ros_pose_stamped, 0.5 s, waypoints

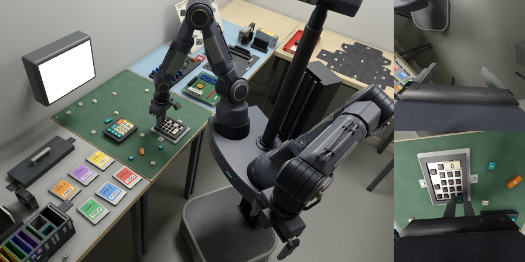R 321 -320 59, 0 0 -100, 84 54 -1, 17. L 326 412 358, 0 0 -100, 0 100 0, 110. Base. Camera 707 623 1054, -37 -60 -71, -90 42 11
right_pose: {position: {x: 0.3212, y: -0.3196, z: 0.0595}, orientation: {x: -0.482, y: -0.876, z: 0.002, w: 0.001}}
right_gripper: {position: 0.0174}
left_pose: {position: {x: 0.3265, y: 0.4121, z: 0.3576}, orientation: {x: 0.000, y: -1.000, z: 0.001, w: 0.001}}
left_gripper: {position: 0.1100}
base: {forward: 0.0000, left: 0.0000, turn_left: 0.000}

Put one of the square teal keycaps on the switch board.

right_pose: {position: {x: 0.3222, y: -0.3180, z: 0.0442}, orientation: {x: -0.482, y: -0.876, z: 0.001, w: -0.002}}
right_gripper: {position: 0.0324}
left_pose: {position: {x: 0.3266, y: 0.4119, z: 0.3576}, orientation: {x: 0.000, y: -1.000, z: 0.001, w: 0.001}}
base: {forward: 0.0001, left: 0.0000, turn_left: 0.000}
